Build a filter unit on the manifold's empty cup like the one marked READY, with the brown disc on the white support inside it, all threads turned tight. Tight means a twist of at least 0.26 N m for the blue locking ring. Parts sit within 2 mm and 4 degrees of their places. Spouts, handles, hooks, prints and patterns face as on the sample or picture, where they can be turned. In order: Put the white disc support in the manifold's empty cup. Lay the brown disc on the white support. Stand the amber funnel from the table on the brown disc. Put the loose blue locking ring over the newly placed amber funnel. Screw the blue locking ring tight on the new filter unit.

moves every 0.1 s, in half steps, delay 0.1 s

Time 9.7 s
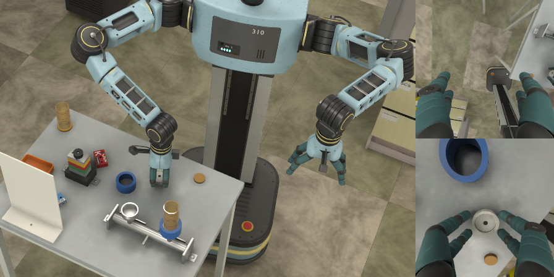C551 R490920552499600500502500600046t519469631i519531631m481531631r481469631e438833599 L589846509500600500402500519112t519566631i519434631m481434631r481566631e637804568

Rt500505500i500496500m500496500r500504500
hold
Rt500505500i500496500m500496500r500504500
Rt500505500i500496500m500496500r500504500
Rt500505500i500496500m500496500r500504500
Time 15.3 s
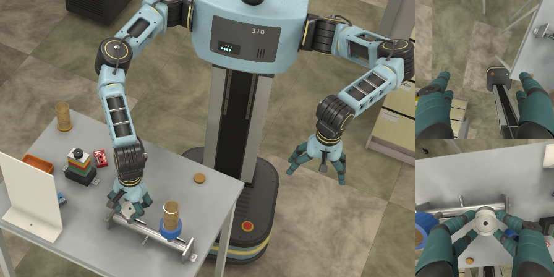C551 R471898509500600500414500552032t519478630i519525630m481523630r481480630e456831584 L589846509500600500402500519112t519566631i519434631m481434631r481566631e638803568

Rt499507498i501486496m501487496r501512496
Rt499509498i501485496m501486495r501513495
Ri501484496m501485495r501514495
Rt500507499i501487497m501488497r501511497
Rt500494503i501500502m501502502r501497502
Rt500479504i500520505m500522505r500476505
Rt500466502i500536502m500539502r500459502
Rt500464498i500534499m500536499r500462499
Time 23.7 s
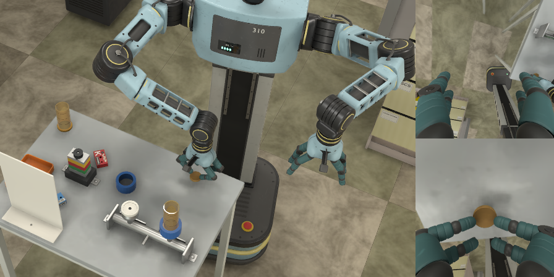C551 R516919554500600500414500552023t518481609i519520609m481517607r481483607e453833586 L589846509500600500402500519112t519566631i519434631m481434631r481566631e638803568

R413430420
R409428416
R407428415
R407428415i500495498
R405432414500500500500
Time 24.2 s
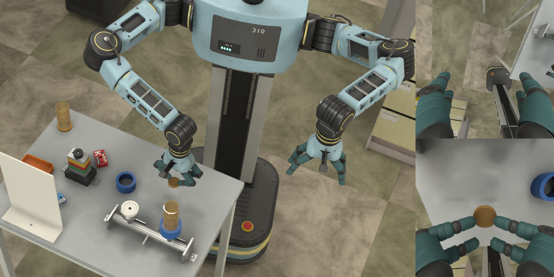C551 R499905537500600500414500551023t518481609i519520609m481516607r481484607e447828590 L589846509500600500402500519112t519566631i519434631m481434631r481566631e638803568

R404438413t500504498i500494497
R407452415m500498499r500502499
R412470419t500505498i500493496
R424488430t500505497i500492495m500497498r500503498
R437504444t500506497i500491495
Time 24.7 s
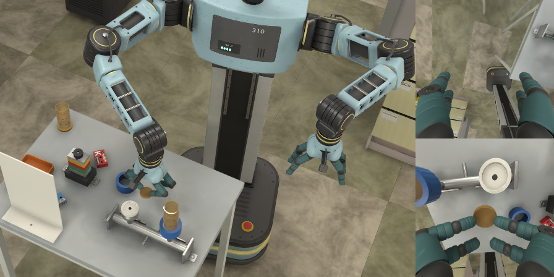C551 R481895520501600501414500551023t518481609i519520609m481515606r481485607e450827589 L589846509500600500402500519112t519566631i519434631m481434631r481566631e638803568

R456512463m500498499
R475516480
R489512492
Rt500504498i500493496m500502501r500498501
Rt500503498i500495497m500504502r500496502
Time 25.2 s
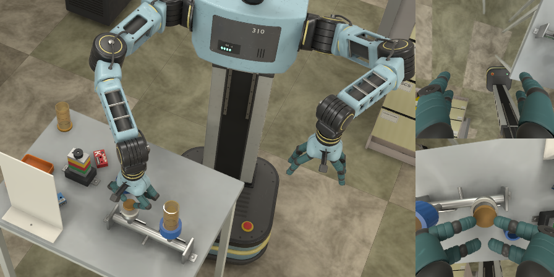C551 R473897513500600500414500551023t519481609i519520609m481512605r481487605e452830586 L589846509500600500402500519112t519566631i519434631m481434631r481566631e638803568

hold
R501500503t500503499
Rr500499501
hold
hold
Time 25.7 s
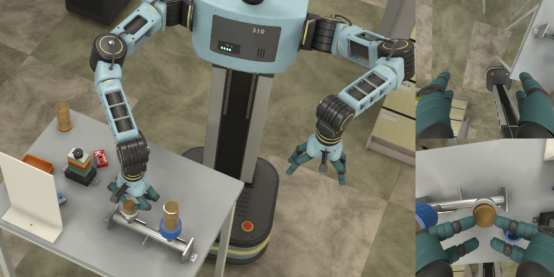C551 R473897513500600500414500551023t519481609i519520609m481516607r481483607e452830586 L589846509500600500402500519112t519566631i519434631m481434631r481566631e638803568

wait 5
R503500504
R503502504
R503504504
R501506503
R499506502
R498508504
